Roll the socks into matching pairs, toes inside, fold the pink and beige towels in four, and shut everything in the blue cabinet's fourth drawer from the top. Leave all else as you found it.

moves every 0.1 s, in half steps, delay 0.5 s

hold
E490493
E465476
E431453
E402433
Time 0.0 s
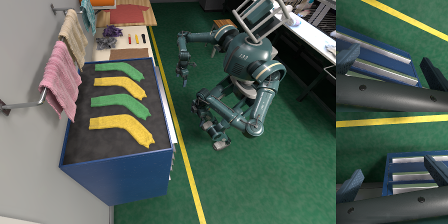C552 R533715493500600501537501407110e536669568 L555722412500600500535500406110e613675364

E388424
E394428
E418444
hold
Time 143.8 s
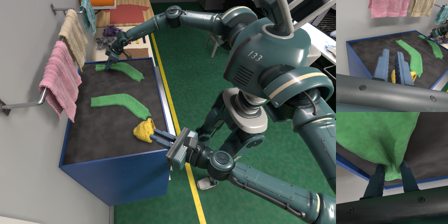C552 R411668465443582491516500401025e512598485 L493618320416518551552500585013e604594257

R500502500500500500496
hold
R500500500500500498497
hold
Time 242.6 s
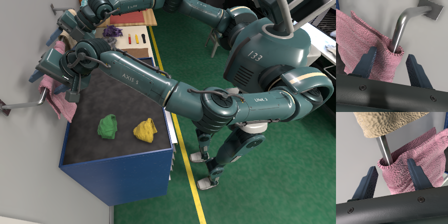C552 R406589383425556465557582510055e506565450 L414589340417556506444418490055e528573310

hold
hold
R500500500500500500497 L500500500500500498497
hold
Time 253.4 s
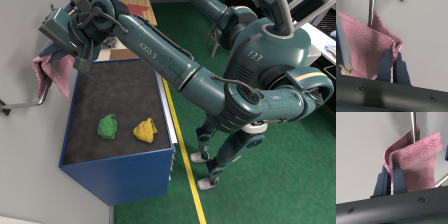C552 R417564385421550464550586509006e513551457 L426565342413550505450414491006e534563304

R539458507499500506500 L539456507499500504500
R543464508499500504500 L543466508499500504500
R546476506499500504500 L545480508499500504500
R543502508 L544502506
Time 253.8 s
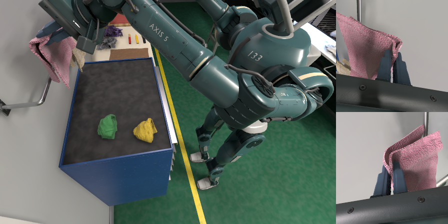C552 R422553386419545463545589509006e516547460 L430553343411545504455411491006e537557303

R541524508 L543520508
R539538507e518496534 L539538509
R535548507e515498531 L533550506
R526550503e506504523 L524552502
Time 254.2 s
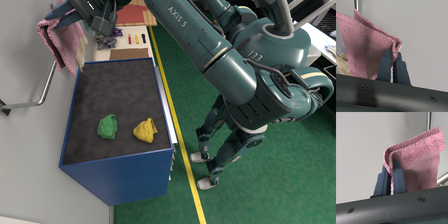C552 R431544388417542463542590508006e521542465 L439545345409542504458410492006e541553300

R514552501500500498500e499510516 L514550503
R506552501e496512511 L506550503
R504552501500500498500e494512509 L504550501498500498500
R506550501500500498500e495512507 L506550501
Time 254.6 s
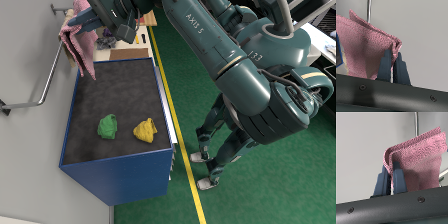C552 R440550390416541463541591508006e525541472 L448550347409541504458409492006e545554293

R506550501500500498500 L506552501500500498500
R504552501500500498500e486526510 L504552501e500516490
R502556500500500498500e477538512 L502554500500500498500e500514492
R502556502500500498500e473548513 L502556500
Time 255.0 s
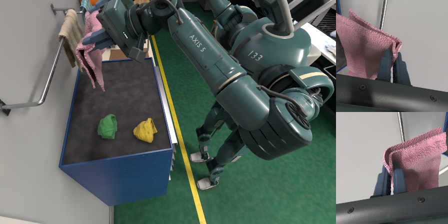C552 R443561390417542463542591508006e525542476 L451561347409542504458410492006e546558288

R502558502500500498500e471556513 L502558498500500498500
R502558502500500498500e473560513 L502558498500500498500
R502560500500500498500e474564509 L500560500500500498500
R500564500500500498500e476566510 L500562500
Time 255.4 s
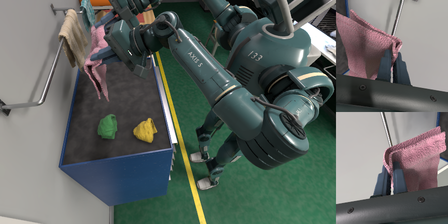C552 R444573390418543463543590508006e523546478 L453573347410543504457410492006e546562286

R500562500500500498500e479564506 L500558500500500498500
R500536502e489538504 L500536500
Re496514499
L502500500
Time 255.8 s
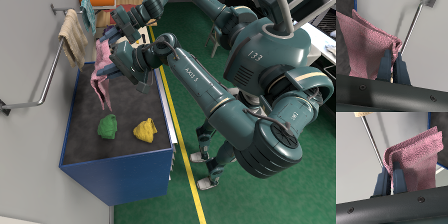C552 R445585391418545463545589509006e517558481 L453586347411545505455411492006e546567284

hold
hold
hold
hold
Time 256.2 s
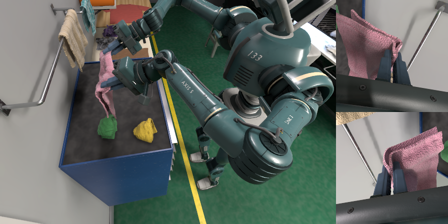C552 R445595391419545463546589509006e513570483 L453596347411546505454412491006e545572283

hold
hold
hold
hold
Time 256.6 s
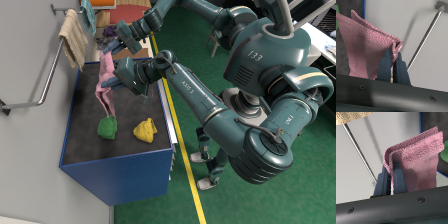C552 R445595391419546463546589509006e513570483 L453596348411546505454412491006e545572283

hold
hold
B500498500
B501492500
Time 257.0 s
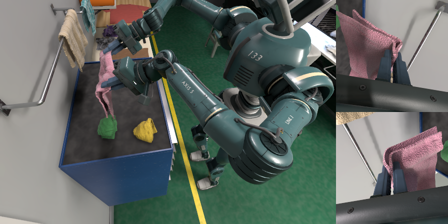C552 R445595391419546463546589509006e513570483 L453596347411546505454412491006e545572283

B503483501
B504476501
B504471501
B504469501
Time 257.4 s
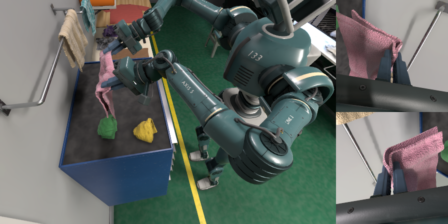C552 R445595391419545463546589509006e513570483 L453596347411546505454412491006e545572283

B505469501
B504473501
B503478501
B502485501
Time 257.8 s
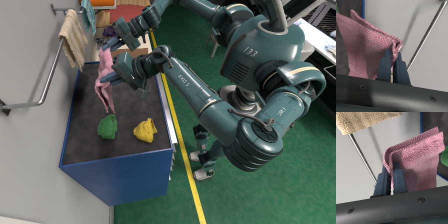C552 R442595398419546463546589509006e511570489 L451596355411546505454412491006e543572289

B501493501
hold
R501500496
hold
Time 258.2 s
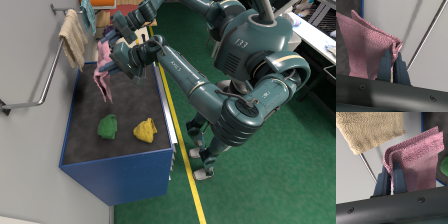C552 R438595410419546463546588509006e506570501 L447596367411546504454412491006e539572301

hold
hold
hold
hold
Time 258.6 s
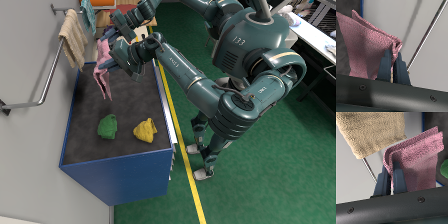C552 R437595412419546463546589509006e505570505 L446596369411546504454412491006e538572305

hold
hold
hold
R496522511503502496500e497518504 L494522509499498496500
R489542524504504491500e496534509 L488542520500496490500
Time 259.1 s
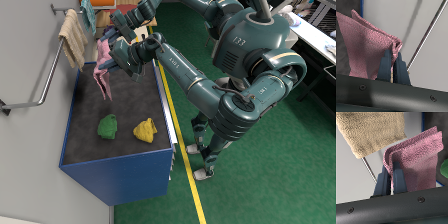C552 R437595412419546463546589509006e505570504 L446596369411546504454412491006e538572305

R484554531504506489500 L485552526500496488500
R486552530504506489500 L487552524498496489500
R488550528506504491500 L488550522498496489500
R488550528506504489500 L487550524498496487500
R488552528506506489500 L487550524500496488500
R488550528504506489500e501508504 L487550524500494488500
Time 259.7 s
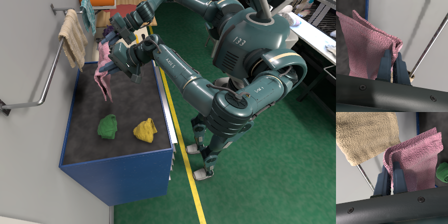C552 R436601415420550465550586510006e504574506 L444601372413550502450414490006e536573307

R488548528504506489500e501508504 L488548522498494487500
R489546526506504491500e500510502 L490546522498496489500
R493530517503502494500 L493528515499498494500
hold
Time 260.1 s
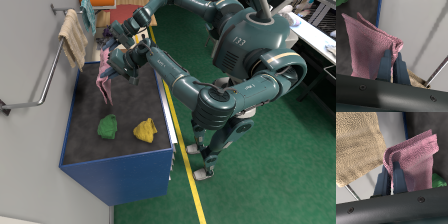C552 R433612422424557470557582511006e504578507 L441612377418557499443418490006e530576314

R502500500 L502500498
hold
R500500500
hold
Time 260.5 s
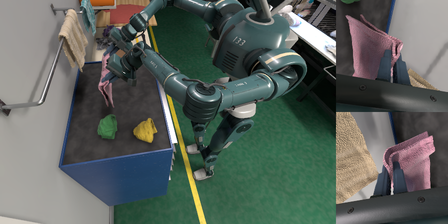C552 R430623427427564475563577512006e504581508 L439623382423563496437423488006e525580322

L500500500
hold
hold
R508512502501500496500 L508512502500500498500
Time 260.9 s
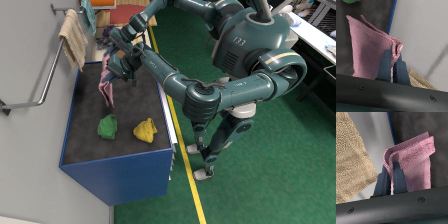C552 R430623428427564475563577512006e504581508 L439623382423564496437423488006e524580322

R515526505 L516526501501500494500
R519530506501500494500 L520530502501500494500
R521528506501500494500 L520528502501502494500
R523528507501502494500 L522528502
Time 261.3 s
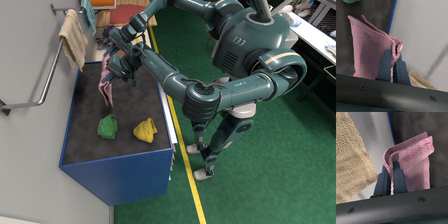C552 R430623428427564475563577512006e504581508 L439623382423564496437423488006e524580322

R523528507 L524528505501500494500e500504498
R524524505501500496500 L524524505e503502494
R524522505501500496500e505502507 L524522505501500496500e503504493
R526522503501500496500 L524522503
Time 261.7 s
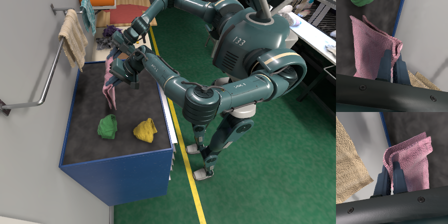C552 R434628428429566476565575512006e505583509 L442628382425566496435425488006e524582321

R526522503501500496500e506514511 L526522505501500496500
R526524505e506528511 L527522505
R527522507501500496500e506524509 L527522505501500496500
R527520505e506520511 L527522505
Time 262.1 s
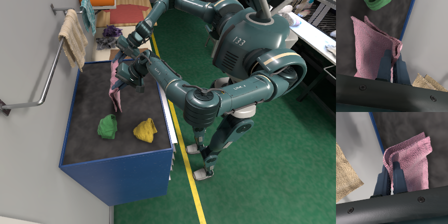C552 R439634430431568476568573512006e506585511 L447634383427568497432427487006e525584320

R527520505501500496500e510528512 L527522505501500496500
R527522505 L526520505
R527524505502500498500e508524510 L526522505501500496500
R526524505502500498500e508526510 L526524503
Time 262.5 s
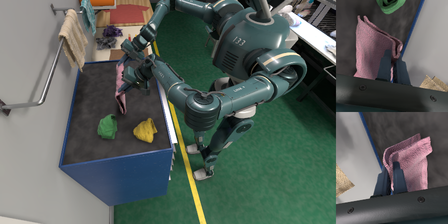C552 R444639431433570477569571513006e507588513 L453638384429570498431429487006e525586319

R526522505501500496500e509524508 L528524503
R526522505e509524506 L527524505499500496500
R526524505501500496500e511528508 L526522505
R527524505 L525524507501500496500
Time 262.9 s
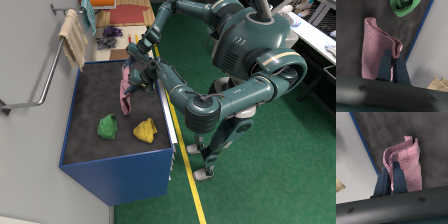C552 R451643432434571477571570513006e509593516 L459643385430571498429430487006e526587318

R527524505501500496500 L526524505
R526524505e511524506 L526524503500500498500
R524524505e513530507 L526524505501500496500
R524522505500500498500e513526507 L524522505
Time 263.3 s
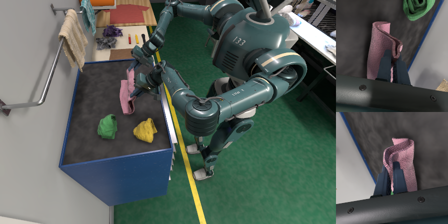C552 R456648433435573478572568513006e511598518 L465648386432573498428432487006e526590318

R524522505501500496500e513524507 L524522505501500496500
R524522505501500496500e511520504 L522520504
R524522505501500496500e511520504 L522520504499500496500
R522520504501500496500e511520504 L522520504
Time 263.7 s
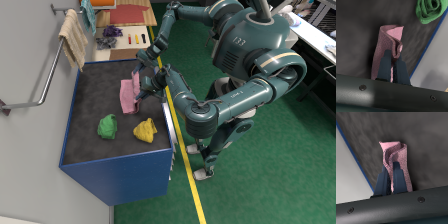C552 R462653434437574478573566514006e513604519 L471653387433574499427433486006e526593317

R522520504501500496500e510518502 L522520504501500496500
R522520502501500496500 L520520504
R520518504501500496500 L520520504501500496500
R520518504501500496500 L520518504501500496500
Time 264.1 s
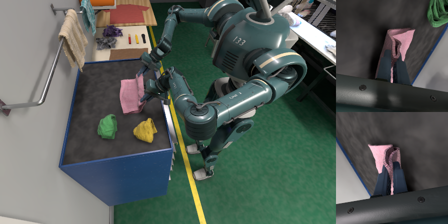C552 R467658435438576478575565514006e516609521 L476658388435576499425435486006e526596318

R518518503501500496500e510514502 L518516503501500496500
R512510502 L510510502
L504504501
R500500500
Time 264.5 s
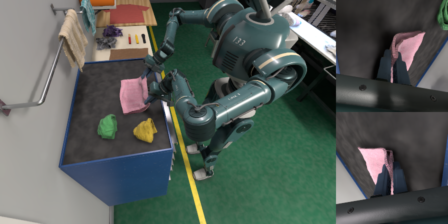C552 R472662436440577478576563514006e518613522 L480662389436577499424437486006e526598318

hold
R500500500500500500514 L500500500500500500514
hold
hold
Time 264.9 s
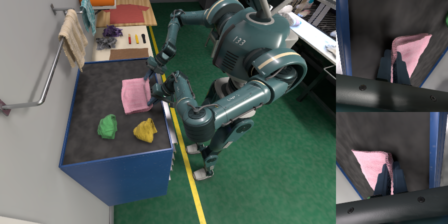C552 R475665436442578479578561514006e520615522 L483665390438578499423438486006e526600318

hold
hold
R498500500
hold
hold
